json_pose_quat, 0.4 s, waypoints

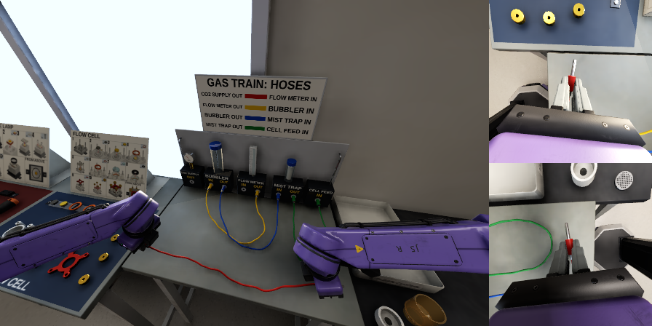R 332 -182 922, 6 -34 -94, -100 -7 -4, 12. L 378 360 923, 11 34 -94, 97 -25 2, 12. Base. Camera 136 10 1425, 82 10 -57, 12 -99 0
{"right": {"position": [0.332, -0.182, 0.922], "rotation": [0.104, 0.717, -0.674, 0.143], "gripper": 0.012}, "left": {"position": [0.378, 0.360, 0.923], "rotation": [0.102, -0.776, -0.604, -0.149], "gripper": 0.012}, "base": [0.000, 0.000, 0.000]}

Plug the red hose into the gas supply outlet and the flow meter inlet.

{"right": {"position": [0.419, -0.098, 0.939], "rotation": [0.011, 0.841, -0.505, 0.195], "gripper": 0.000}, "left": {"position": [0.456, 0.355, 0.940], "rotation": [0.033, -0.890, -0.419, -0.179], "gripper": 0.000}}
